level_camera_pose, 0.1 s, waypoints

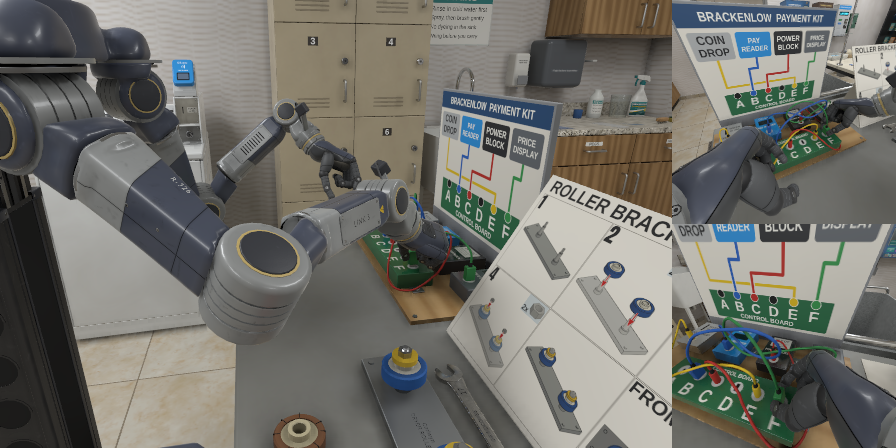R 156 362 788, -12 82 56, 98 1 19, 5, tips 18 33 124, 19 60 126, 7 45 63, -10 43 56, -22 42 51. L 15 282 950, 6 82 -57, -99 0 -11, 19, tips 16 -23 124, 15 -71 125, 7 -44 74, -10 -41 66, -21 -39 60. Base. Camera 426, 0 35 94, 100 0 0
R539591447488582556598501519005t500500500i500500500m500500500r500500500l500500500 L504571487506582443401500489019t500500500i500500500m500500500r500500500l500500500 B500500500

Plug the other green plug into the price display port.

R539593447487583555598501521000t499524490i501474489m500499500r500499500l501499501 L504571488506582443401500489020t501500500l500500498 B500501500
